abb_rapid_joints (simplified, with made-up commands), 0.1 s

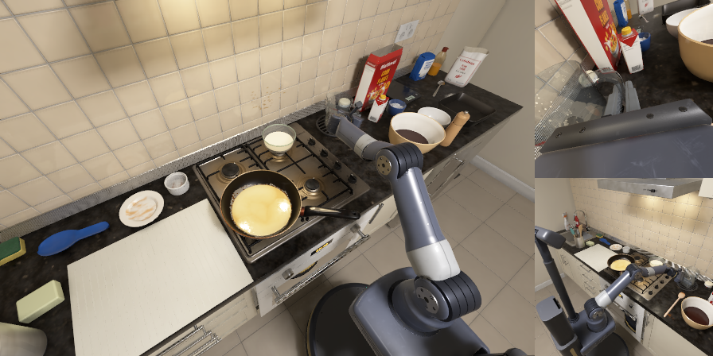R joints 11 65 39 105 -56 94, 762 -313 106, 34 -88 -35, -94 -35 -1, 9. Torso joints 467. Base. Camera 137 483 792, 56 -29 -78, -47 -88 -1
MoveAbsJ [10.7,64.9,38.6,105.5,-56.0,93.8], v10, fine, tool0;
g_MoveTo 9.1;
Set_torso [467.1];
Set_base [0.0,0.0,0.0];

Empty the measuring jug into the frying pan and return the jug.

MoveAbsJ [10.7,64.9,38.5,105.5,-56.1,93.6], v10, fine, tool0;
g_MoveTo 0.0;
